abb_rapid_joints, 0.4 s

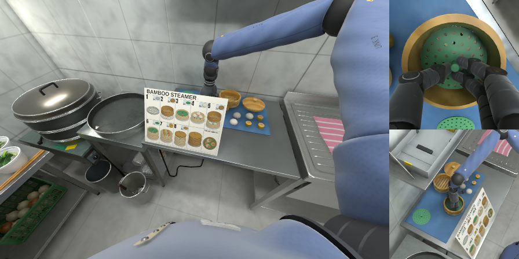R joints 111 25 -123 95 -64 18 43, 813 -125 51, -3 3 -100, -43 90 4, 1, tips 0 -14 176, 15 13 179, -15 5 175. Torso joints 666. Base. Camera 136 -9 619, 66 -3 -75, -5 -100 0
MoveAbsJ [110.5,25.1,-123.1,95.2,-63.6,18.1,42.8], vmax, fine, tool0;
g_MoveTo 0.5;
Set_thumb [0.0,-14.1,176.0];
Set_index [15.2,12.8,178.9];
Set_middle [-15.2,5.1,175.4];
Set_torso [666.2];
Set_base [0.0,0.0,0.0];

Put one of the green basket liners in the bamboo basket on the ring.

g_MoveTo 22.7;
Set_thumb [0.0,-27.3,176.8];
Set_index [15.2,25.5,178.8];
Set_middle [-15.2,20.3,177.3];
Set_base [0.0,-0.1,0.0];
